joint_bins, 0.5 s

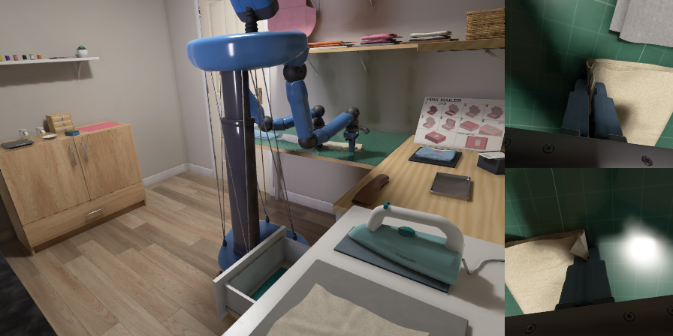R joints 25 6 109 4 -109 -118, 452 -373 814, 14 1 -99, -99 -8 -14, 3. L joints -51 26 82 -7 -102 -37, 431 -173 816, 14 1 -99, 99 7 14, 9. Torso joints 624. Base. Camera -1206 -1024 1380, 70 61 -36, 64 -77 -6

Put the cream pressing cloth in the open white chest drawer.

128 129 130 129 125 128 0 128 128 132 127 125 128 16 128 128 128 128
